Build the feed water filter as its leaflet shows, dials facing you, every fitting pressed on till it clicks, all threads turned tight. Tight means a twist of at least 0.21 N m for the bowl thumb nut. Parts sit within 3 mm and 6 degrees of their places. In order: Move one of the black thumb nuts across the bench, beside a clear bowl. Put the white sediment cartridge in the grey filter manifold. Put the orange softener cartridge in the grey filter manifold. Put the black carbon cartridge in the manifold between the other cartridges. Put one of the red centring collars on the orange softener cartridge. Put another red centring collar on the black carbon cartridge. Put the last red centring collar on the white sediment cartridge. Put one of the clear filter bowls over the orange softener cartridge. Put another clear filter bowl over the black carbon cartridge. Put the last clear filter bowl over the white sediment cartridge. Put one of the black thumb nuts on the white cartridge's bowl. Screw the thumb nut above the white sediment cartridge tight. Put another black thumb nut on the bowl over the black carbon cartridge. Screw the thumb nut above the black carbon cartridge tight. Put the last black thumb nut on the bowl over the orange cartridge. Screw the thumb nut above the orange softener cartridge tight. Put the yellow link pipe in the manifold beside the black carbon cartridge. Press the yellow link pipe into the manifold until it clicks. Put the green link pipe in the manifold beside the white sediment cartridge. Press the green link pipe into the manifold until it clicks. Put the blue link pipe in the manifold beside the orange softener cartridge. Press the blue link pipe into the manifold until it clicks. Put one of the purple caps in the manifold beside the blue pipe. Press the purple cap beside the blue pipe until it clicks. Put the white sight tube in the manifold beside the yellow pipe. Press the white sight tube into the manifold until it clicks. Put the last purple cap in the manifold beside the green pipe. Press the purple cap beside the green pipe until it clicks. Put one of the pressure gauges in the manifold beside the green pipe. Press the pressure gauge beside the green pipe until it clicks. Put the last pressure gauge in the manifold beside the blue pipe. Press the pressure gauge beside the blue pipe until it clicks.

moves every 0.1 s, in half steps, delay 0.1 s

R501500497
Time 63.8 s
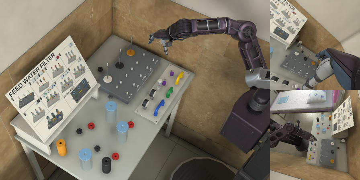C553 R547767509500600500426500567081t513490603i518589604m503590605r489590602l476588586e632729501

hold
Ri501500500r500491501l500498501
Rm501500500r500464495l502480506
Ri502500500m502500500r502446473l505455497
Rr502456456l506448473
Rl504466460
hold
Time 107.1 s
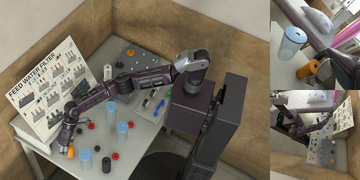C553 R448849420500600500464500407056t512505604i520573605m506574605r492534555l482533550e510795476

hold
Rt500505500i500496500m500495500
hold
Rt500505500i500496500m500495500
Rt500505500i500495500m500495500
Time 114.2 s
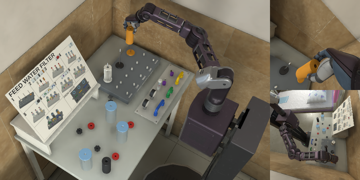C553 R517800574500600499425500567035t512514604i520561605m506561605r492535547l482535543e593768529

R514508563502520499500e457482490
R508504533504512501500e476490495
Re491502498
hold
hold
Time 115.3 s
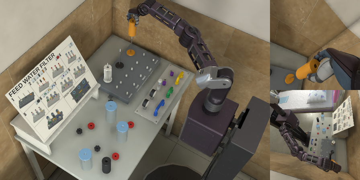C553 R519801588500600500437500577035t512514604i520561605m506561605r492535547l482535543e586766527

hold
R501508498
R503518497
R503526497
R503532497
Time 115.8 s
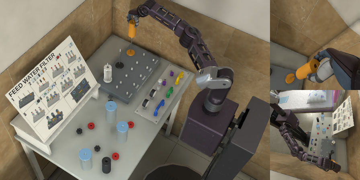C553 R520804588500600500437500577035t512514604i520561605m506561605r492535547l482535543e586767527

R501546498
R501564498
R501580496
R501588496
R501590498
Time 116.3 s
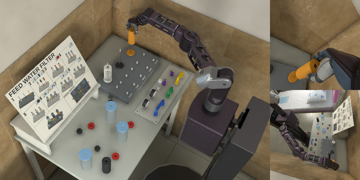C553 R520820588500600500437500577035t512514604i520561605m506561605r492535547l482535543e587774527

R501586498
R501572496
R501550496t502518497m499492498r499501499
R501526496
hold
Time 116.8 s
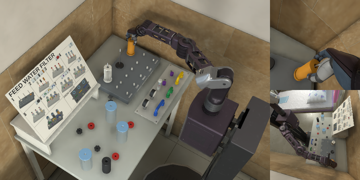C553 R520838588500600500437500577035t513514604i520561605m505561605r491536547l482535543e584784525

hold
Rt502513498i499493499m500494499
Rt500505500i500498500m500498500
Rt500499500i500501500m500501500
Rt500497500i500503500m500503500
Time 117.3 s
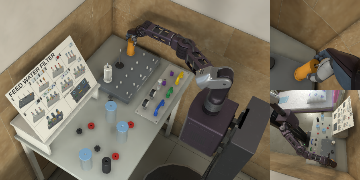C553 R520839588500600500437500577036t513513605i520562606m505561606r491536547l482535543e584784525

Rt500495500i500505500m500505500
Rt500489499i500512499m500512499r500499504l501498502
Rt500493500i500509500r500499503l500499502
Rm500507500r500498506l500498505
Rt500501500m500502500r500500503l500499504
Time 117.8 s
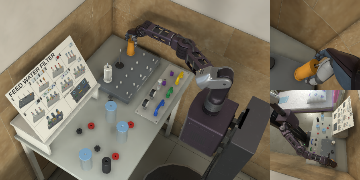C553 R520839588500600500437500577057t513504605i520573605m505573605r491535550l482534545e584784525

Rt500501500r500500503l501500502
R501492498r500500502l501500501
R501470498l501500501
R500444492500496500500e521468508
R497422470500484500500r500500501l500500502
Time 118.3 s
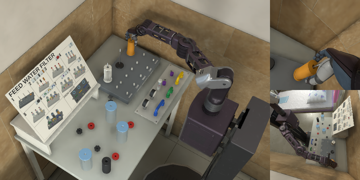C553 R520835588500600500437500577057t513505605i520574606m505574605r491534554l482533549e584783525

R494416443500470500500
R490430415500464500500
R487450398498462501500r500499501
R485466386498460501500
R484478382498460501500
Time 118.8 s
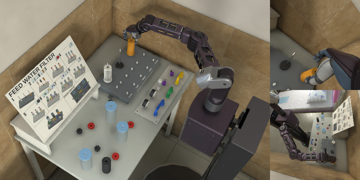C553 R517818567499600501416499555057t513505605i520574606m505574605r491534555l482533550e599775530

R483488380500462500500e524494503
R483492378500462500500e513494502
R483496378498460499500e504498501
R483500380498460499500e500500500
R483502380498460501500
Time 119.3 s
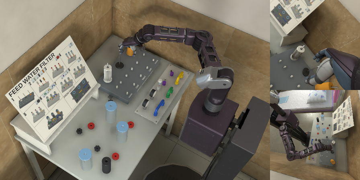C553 R513816541500600500404500528057t513505605i520574606m505574605r491534556l482533550e603775530

R482504380498462501500
R481504378498462501500
R483506380499462498500
R484508382500462500500
R484510382500462500500
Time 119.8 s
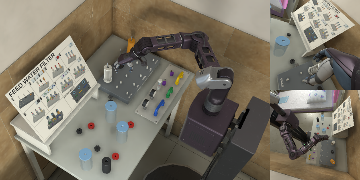C553 R509818511500600500400500495057t513505605i520574606m505574605r491534556l482533550e598776529

R484512382498462501500
R484512382499462498500e444506485
R482512382499462498500e441506482
R482510382500460500500e435506477
R484514382498462501500
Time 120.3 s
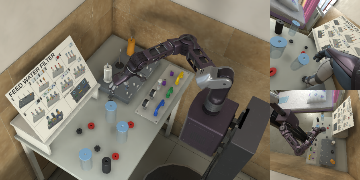C553 R505821482500600500408500462057t513505605i520574606m505574605r491534556l482533550e585778526

R484512382498462501500
R484512382500462500500
R484514382500462500500
R485516384500462500500
R485516384500462500500
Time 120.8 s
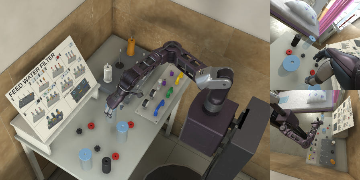C553 R500825450500600500428501431057t513505605i520574606m505574605r491534556l482533550e562783514

R485518384500462500500e428510433
R484518382498462501500e430508427
R485520384498462501500
R485522384500464500500
R486526387501470502500
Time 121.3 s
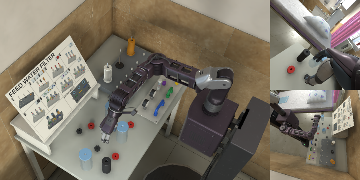C553 R496830423501600500452500412057t513505605i520574606m505574605r491534556l482533550e548785499

R487530393501476502500
R490534415
R493534442498496501500
R498522471
R499508490
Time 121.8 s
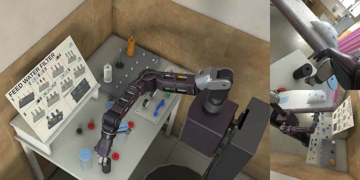C553 R493837402501600500465500406057t513505605i520574606m505574605r491534556l482533550e539791479

hold
hold
R502500499
R502512499
R502536501502500501500
R502550501
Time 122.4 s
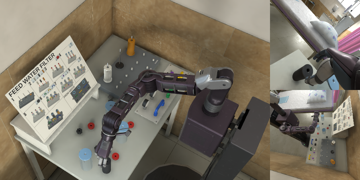C553 R493839402500600500464500407057t513505605i520574606m505574605r491534556l482533550e539792478

R502552499
R502540499
hold
hold
hold
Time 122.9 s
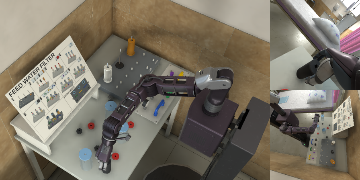C553 R494849402500600501464501407057t513505605i520574606m505574605r491534556l482533550e540798476

hold
hold
R500500500
R501502502
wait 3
Rt500505500i500496500m500495500
hold
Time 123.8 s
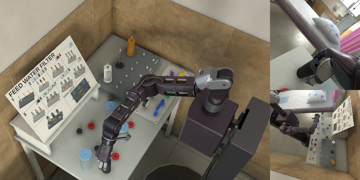C553 R493849402500600501464501407057t513505605i520574606m505574605r491534556l482533550e540798477

Rm500495500
Rt500504500i500496500m500495500
Rt500504500i500496500m500495500
Rt500504500i500496500m500495500
Rt500504500i500494500m500495500
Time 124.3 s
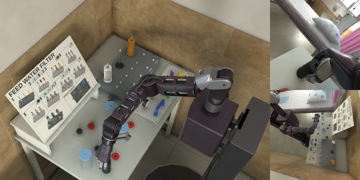C553 R493849402500600501464501407042t513512605i520567606m505566605r491534556l482533550e540798477

Rt500504500m500495500
Rt500504500i500494500m501500500
Rt500501500i500498500m500499500
Rt500507499i499496499m500496499r500500499l500500499
Rt501514497i499494498m500493498r500500497l501500498
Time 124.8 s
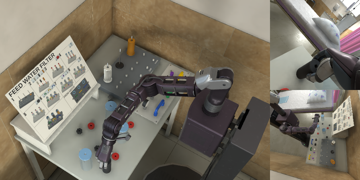C553 R493849402500600501464501407038t513513605i521563606m505563606r491534556l482533550e540798476

R502486499t501512498m500494498e495484504
R501460502t501513498i499493499m500493498l501500498
R501430512500502500500r500500498l501500498
R503408526500506500500r500500498
R505398544500512500500t501515497i499492498m500493498r500500498l500500498
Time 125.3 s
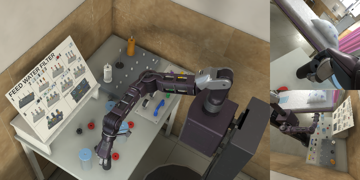C553 R493840404500600501464500407035t513514605i520562605m505562605r492533552l483533547e539793479

R505402561500516500500t501517497m500492498r500500498l500500498
R506416577500520500500t501518496i499491498r500500498
R508428590500524500500m500491498r500500498l500501498
R508440598499526498500r500501498e543458575
R508450604499526498500
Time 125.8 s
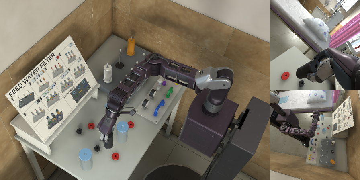C553 R495817425500600500446500416035t513515604i520562605m505562605r492533549l482534544e546778498

R506458607500526500500
R507464608500528500500
R509470610502528499500r500501499l500501499
R508474612502530499500
R508478612502528499500
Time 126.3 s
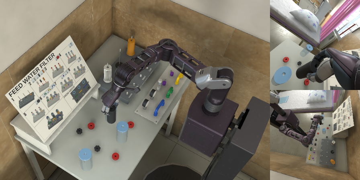C553 R497809451500600500429500429035t513515604i520562605m505562605r492535548l482534543e558774512

R507480610500528500500e562486542
R507484610500530500500e563486538
R509486614500530500500
R509488614502530499500
R509488614502530499500r500501499
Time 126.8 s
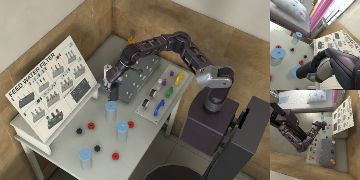C553 R499804480500600500414500450035t513515604i520562605m505562605r492535547l482535543e575771523

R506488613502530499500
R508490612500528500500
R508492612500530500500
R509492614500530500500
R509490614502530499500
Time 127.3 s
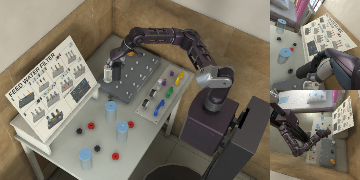C553 R501802513500600499403500477035t513515604i520562605m505562605r492536547l482535543e587771527

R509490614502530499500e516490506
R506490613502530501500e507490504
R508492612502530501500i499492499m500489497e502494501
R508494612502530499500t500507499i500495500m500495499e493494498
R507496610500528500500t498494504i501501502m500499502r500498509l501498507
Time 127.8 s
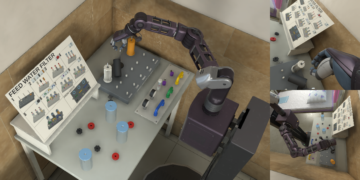C553 R502800540500600500400500500009t514531601i519552604m505553603r492536547l482535543e589769528

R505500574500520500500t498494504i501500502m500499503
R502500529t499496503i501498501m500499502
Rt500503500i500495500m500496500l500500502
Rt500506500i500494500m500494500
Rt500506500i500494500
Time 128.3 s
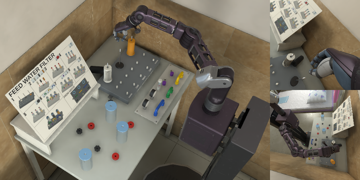C553 R503800553500600499401500511008t513528605i520549605m505549605r492534555l482533550e587769527

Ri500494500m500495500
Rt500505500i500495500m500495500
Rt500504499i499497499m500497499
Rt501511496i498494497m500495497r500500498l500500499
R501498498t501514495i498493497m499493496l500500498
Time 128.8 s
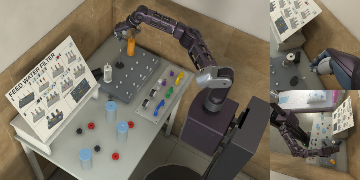C553 R503800553500600500401500511000t512535604i519541605m505543605r492534555l482533550e587769527

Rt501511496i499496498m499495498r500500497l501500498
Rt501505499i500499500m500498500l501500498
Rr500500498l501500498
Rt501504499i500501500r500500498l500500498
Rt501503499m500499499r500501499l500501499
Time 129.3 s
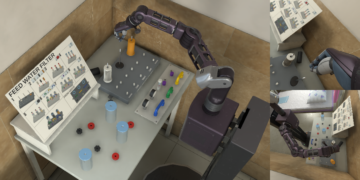C553 R503800553500600500401500511000t512535605i520541605m505542605r492534552l483533547e587769527

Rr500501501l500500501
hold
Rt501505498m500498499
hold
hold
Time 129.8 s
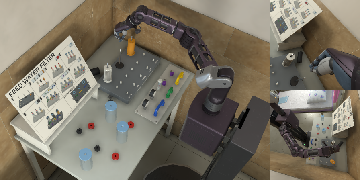C553 R503800553500600500401500511000t512535605i519540605m505542605r492535553l482533548e587769527

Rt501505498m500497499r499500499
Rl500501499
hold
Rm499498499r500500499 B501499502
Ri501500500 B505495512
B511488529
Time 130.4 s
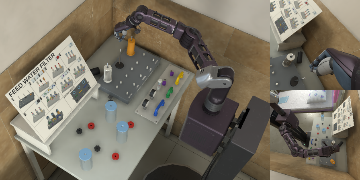C553 R503800552500600500401500511000t512534604i519540605m505541605r491535551l482534547e587769527

B518481546
Rt500505499 B522477556
B522477556
B518480547
Ri500501500 B512487530
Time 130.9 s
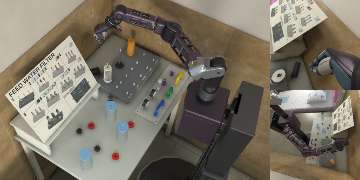C553 R475801547500600499400500493000t512535604i520540605m505542605r492535551l482534547e565769536

Rt500504498
Rt500504499r500500501
Rl500499501
Rt501505498
Rt501505498i500501500
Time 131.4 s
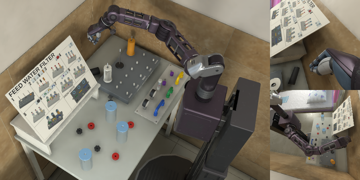C553 R470800545500600500401500490000t512535605i520540605m505542605r492535552l482533547e557768538

hold
Rl500501499
Rr500500499
hold
hold
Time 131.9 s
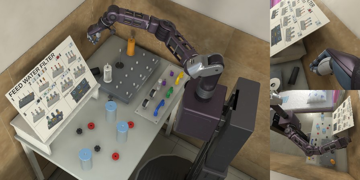C553 R470800545500600500401500490000t512535604i520540605m505542605r492535552l482534547e557769538

R502510504496510500500
R503524508492520501500t500500499i501505501m500503500
R503538514490528499500t500486501i503517503m501517502r500500502l501500501
R501544518488534499500t500473501i503530502m501527501r500499503l500500501
R501548516486538499500t500472500i501529501m500527500
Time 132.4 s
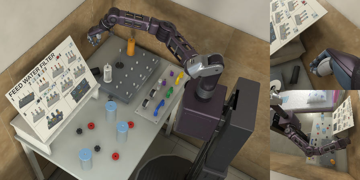C553 R470806547500600494400500505008t512528605i521547607m505551606r492534552l482534547e558771539

R503550512486538499500i499521497r500500502l500500501
R503552510486538499500i498510497m500508499r500500502l500500501
R503554508486540499500t501497500l500500501
R502552506486538499500m500501500l500500501
R504552504486538499500l501499502
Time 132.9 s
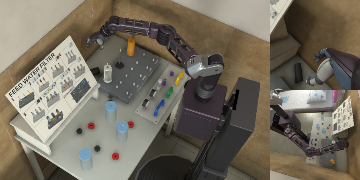C553 R470819550497598481407504537056t512505604i520573605m506573605r492534556l481534549e559776539

R502552502486538499500
R502552502486538499500
R502554502486538499500e496518494
R502552500486538499500e496516494
R502554500486540499500e493518492
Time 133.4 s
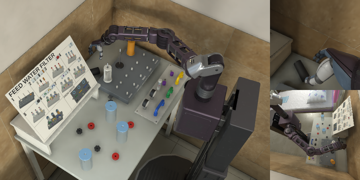C553 R470833551490595471425512565057t513505605i520574605m505573605r492534556l482533550e559782538

R504554500486540499500
R504554500486538499500
R504558498488536499500
R502558500490532499500
R502550498492524499500
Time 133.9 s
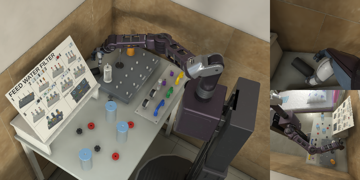C553 R471847552480591464450522584057t513505605i520574605m505573605r492534556l482533550e557788535

R502530498494514500500
R502510498498506500500
hold
hold
hold
hold
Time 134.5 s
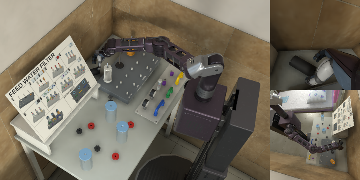C553 R471853552477590463458525587057t513505605i520574605m505573605r492534556l482533550e555791533

R502496496
hold
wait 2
R498516498
R498534498500498502500
R498544498
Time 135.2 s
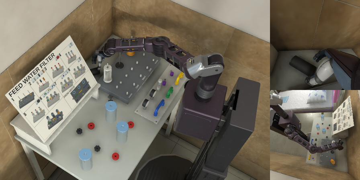C553 R470854552477590463458525587057t513505605i520574605m505573605r492534556l482533550e555791533

R500542498
R500536498
R502528496502500500500
R502514498
hold
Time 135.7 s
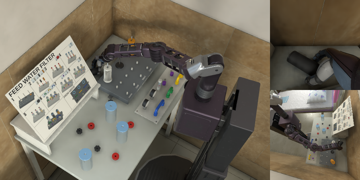C553 R470864551477590463457525587057t513505605i520574605m505573605r492534556l482533550e552797529

R502500498
hold
hold
Rt500504500i500494501m500495500
hold
Rt500504500i500494500m500495500
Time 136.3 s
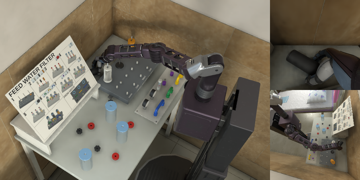C553 R470865551477590463457524587053t513506605i520571605m505571606r492534556l482533550e552797528

Rt500504500i500496500m500495500
Rt500504500i500495500m500495500
Rt500504500i500495500m500494500
Rt500504500i500494500m500494500
Rt500504500i500494500m500494500
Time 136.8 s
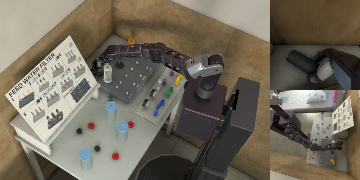C553 R470865551477590463457524587039t513512605i520564606m505563606r492534556l482533550e552797528

Rt500499500i500499500m500497500
Rt500511499i499495499m500496499r500500499l500500499
Rt501522496i498491498m500492497r500500497l500500498
Rt502530492i498487496m499488495
R502490498l501500498
R502476498t503529492i499484496m499485495r500500498l501500498
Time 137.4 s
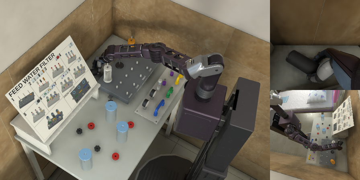C553 R470865551477590463457525587035t512514605i519561605m505561605r492534553l482533548e552797528

R500456498r500500498
R500436498r500500498l500500498
R502420498e516458527
R502410498m500486495r500500498l500500498e516452527
R502410498e514454523
